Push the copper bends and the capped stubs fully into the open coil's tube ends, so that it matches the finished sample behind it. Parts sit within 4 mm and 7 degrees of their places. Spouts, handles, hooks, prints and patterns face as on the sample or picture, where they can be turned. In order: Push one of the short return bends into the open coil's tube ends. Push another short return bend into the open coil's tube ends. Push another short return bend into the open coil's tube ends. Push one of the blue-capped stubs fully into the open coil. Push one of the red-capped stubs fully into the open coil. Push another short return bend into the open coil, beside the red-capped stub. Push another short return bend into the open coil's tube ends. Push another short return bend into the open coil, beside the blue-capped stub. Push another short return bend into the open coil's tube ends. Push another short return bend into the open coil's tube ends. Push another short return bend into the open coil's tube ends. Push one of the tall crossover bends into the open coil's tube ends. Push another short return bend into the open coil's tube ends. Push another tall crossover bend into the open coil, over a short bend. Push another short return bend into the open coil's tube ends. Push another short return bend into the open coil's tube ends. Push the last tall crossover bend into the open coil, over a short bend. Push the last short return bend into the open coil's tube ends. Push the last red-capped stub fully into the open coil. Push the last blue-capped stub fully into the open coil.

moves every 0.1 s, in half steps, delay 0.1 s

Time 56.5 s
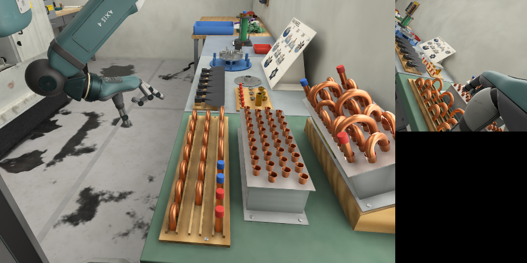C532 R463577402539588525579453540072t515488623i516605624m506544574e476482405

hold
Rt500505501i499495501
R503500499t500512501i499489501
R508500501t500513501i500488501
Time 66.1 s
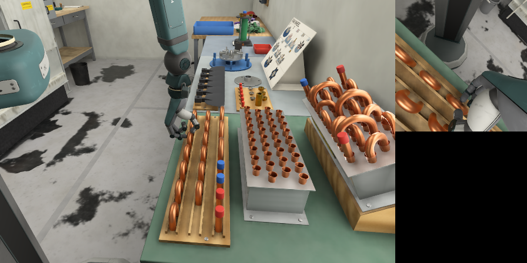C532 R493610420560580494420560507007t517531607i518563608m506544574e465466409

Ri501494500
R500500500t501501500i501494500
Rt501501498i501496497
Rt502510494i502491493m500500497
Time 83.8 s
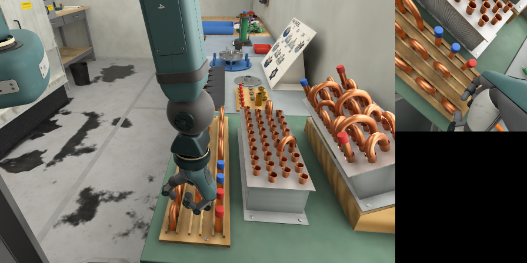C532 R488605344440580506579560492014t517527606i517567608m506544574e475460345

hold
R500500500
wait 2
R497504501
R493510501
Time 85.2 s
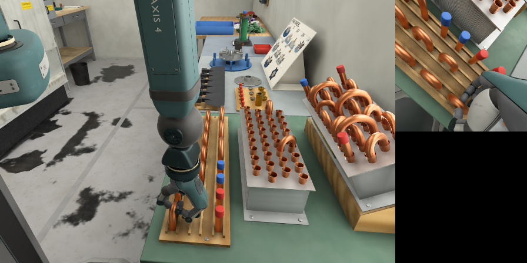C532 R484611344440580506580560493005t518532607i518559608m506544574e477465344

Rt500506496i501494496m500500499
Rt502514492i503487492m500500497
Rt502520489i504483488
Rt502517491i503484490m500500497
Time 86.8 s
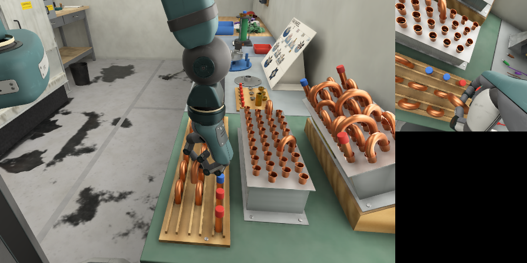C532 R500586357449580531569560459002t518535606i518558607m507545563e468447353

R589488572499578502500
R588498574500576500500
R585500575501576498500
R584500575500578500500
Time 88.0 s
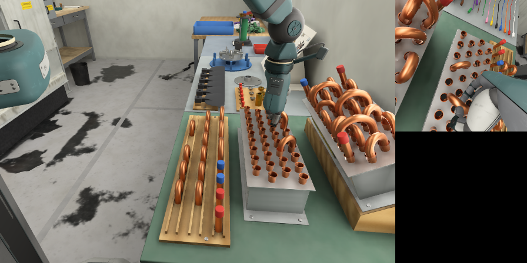C532 R555583405531580551457560432002t518535606i518558607m507545563e479469382

hold
hold
hold
hold
R501502498500502500500
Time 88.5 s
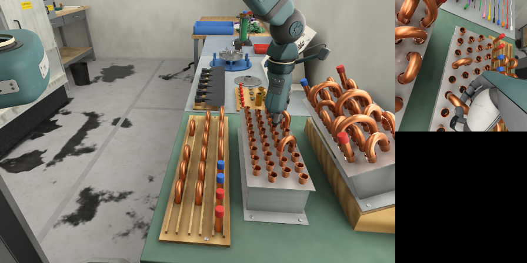C532 R557584406535580549454560435002t518535606i518558607m507545563e480472383

R503504499
R503508499500502500500
R501512498500502500500
R500514500500502500500
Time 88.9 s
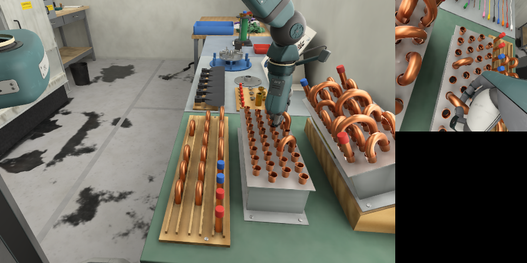C532 R557585406535580549453560435002t518535606i518558607m507545563e480473383

R500512500
R500508500
R500506500
hold
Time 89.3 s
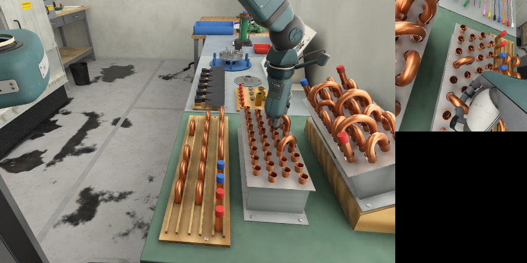C532 R557587406536580549453560436002t518535605i519557607m507545563e481474383

hold
hold
hold
R498506499
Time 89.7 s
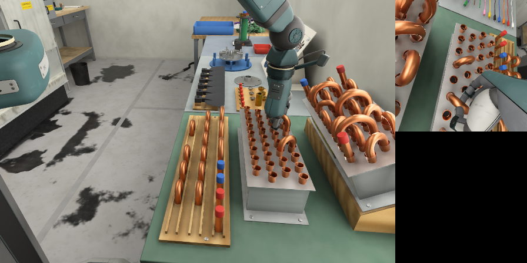C532 R557587406536580549453560436002t518534605i518557607m507545563e481475384

R498508499
R500516500
R498524499
R498528499t503518491i504482488
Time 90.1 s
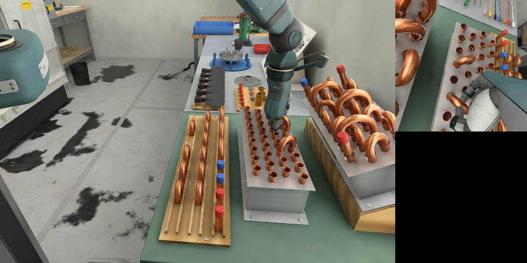C532 R557589406536580549453560436002t518534605i519557607m507545563e481475384

R500530500
R498528499t502518490i504483489
R498528499
hold
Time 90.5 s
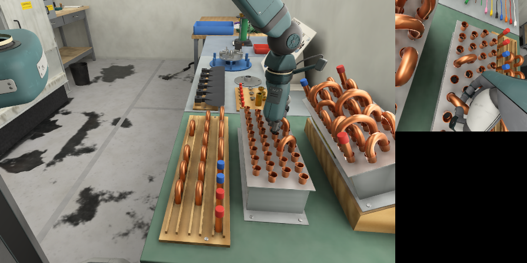C532 R557590406537579549454561436002t518534604i519556606m507545563e482477384

hold
R500522500t501514494i502487493
R500516500t500505498i501495498
R500510500t500499500i499500500
R503504499t499496500i498502500
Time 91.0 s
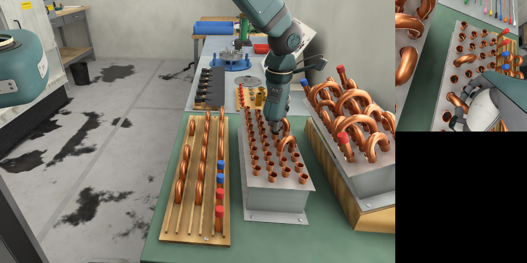C532 R557590406536580549453561436002t519534605i520557607m507545563e481477384

R500504500t499494500i499504500
R500500500t499493501i499508500m500499505
R496490494t499494502m500498507
R492480488t500499502m500499509
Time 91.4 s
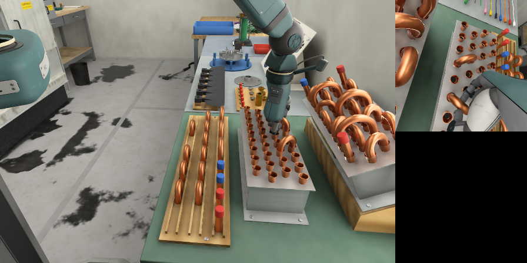C532 R557590406536580548453560436012t517527605i518563607m507544565e481476384

R489478485t500502501i500501501
R487480484500498500500m500501504
R484488482502488496500
R476496475502474490500t500499500i500502500m500500502
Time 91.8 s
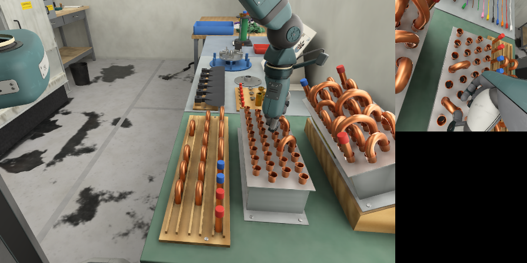C532 R555586402535580549454561435012t517528606i518566608m507543573e480471382

R463500460501454483500t500498500
R450500448497436477500
R441500440493426471500
R438500437487422469500
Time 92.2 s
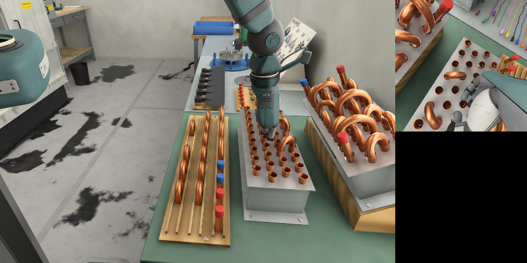C532 R545585393525575561492564424015t517526606i518568607m507543574e476461377

R436498436480422470500
R435498438474422469500
R436502440468424469500
R435508442463426469500
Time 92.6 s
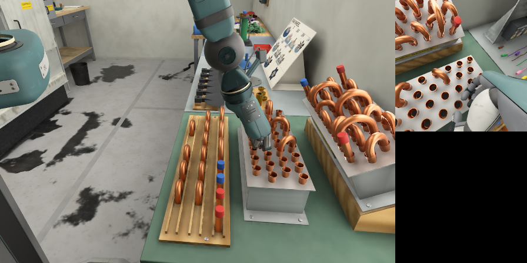C532 R531585380508582557551546427015t517526606i518568607m507543574e471451368

R435524442458430471500
R438542446455436472500
R447554456459446478500
R458554467466460483500
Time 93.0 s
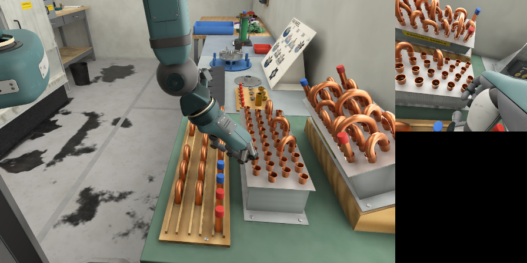C532 R516592367504595532588512455015t517526606i518568607m507543574e472452361

R474538478479476489500
R489520491489488495500
R497506497
hold
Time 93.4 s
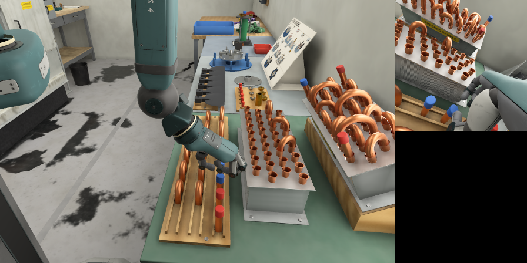C532 R512599362506598518595500469015t517526606i518568608m507543574e477460358

hold
R500506500
R502514501
R503524503
R502530505501500498500t500505500i500495500
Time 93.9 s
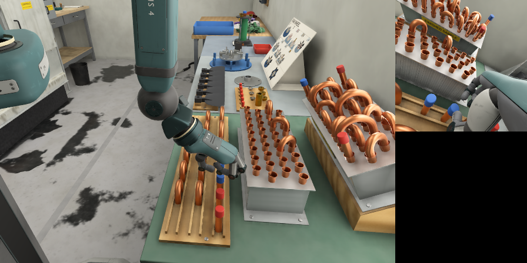C532 R512601362506598519595500469015t517526606i518568607m507543574e478462358

R502526505
R501516503i500495500
R501506503i500495500
R499502502t500501500i500495500
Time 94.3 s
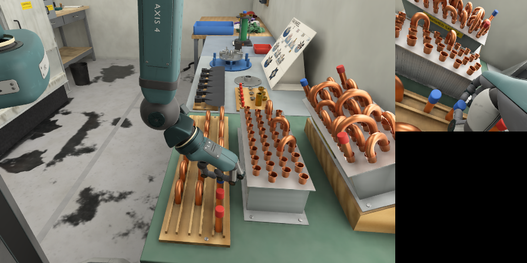C532 R512606363507598519595500469009t517530606i518563608m507543574e480467359

Rt500499500i500499500
Rt500500499i500499499m500500499
Rt501503498i501497498m500500497
Rt501505497i501495497
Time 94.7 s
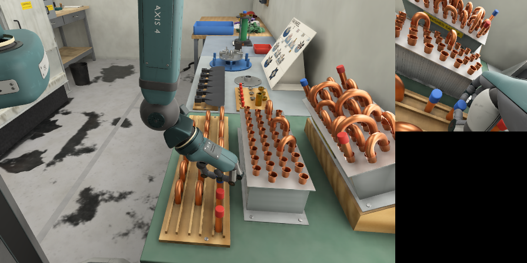C532 R512606363507598519595500469008t517530606i518561608m507543574e481467359

Rm500500497
Rt500505498i501493497m500500497
Rm500500497
Rm500500497
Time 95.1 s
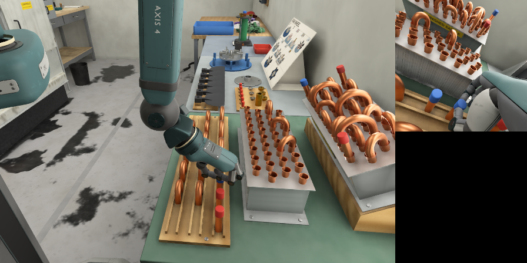C532 R512606363507598519595500469006t518532606i518561607m507543571e481467359

Rm500500497
R500494500
R500482500m500500497
R503456499
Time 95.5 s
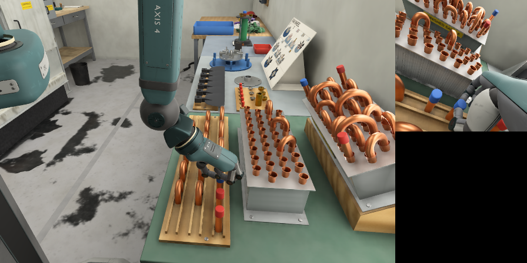C532 R512606363507598519595500469006t518532606i518561608m507543567e480467359

R510430498m500500497
R528408495
R552398490
R581404482499502502500m500501499
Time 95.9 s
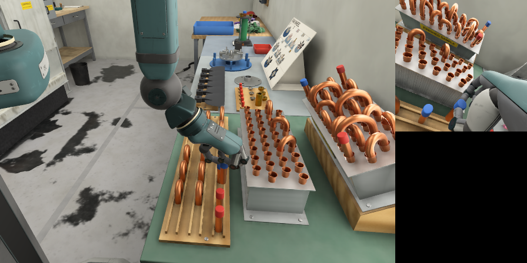C532 R515592363507598519595499469006t518532606i518561608m507543564e473453359

R605420477500504500500
R618446474500504500500
R616476473500504500500
R603504476
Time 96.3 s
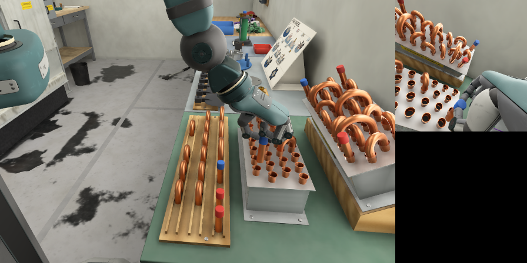C532 R536575358507598519594500467006t518532606i518561608m507544563e466445358

R586524482501502498500
R556528487501502498500
R527526492
R510514496
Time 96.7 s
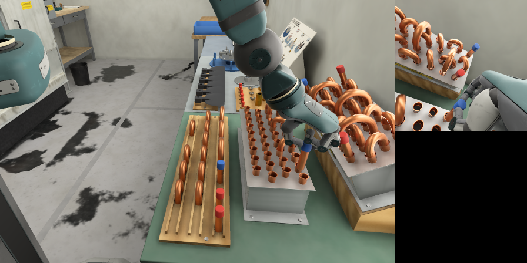C532 R555578355507598519594500465006t518532606i518561608m507544563e473454356

hold
hold
R498502499
hold
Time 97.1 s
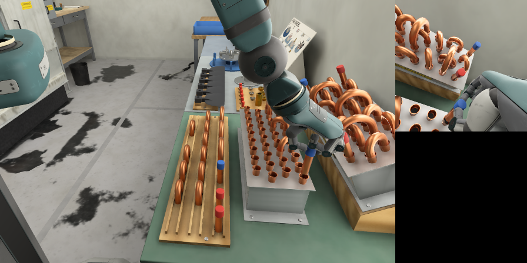C532 R556579354507598519594500465006t518532606i518561608m507544563e474456356

hold
hold
R501502498500502500500
R502506496
R501510498502502501500
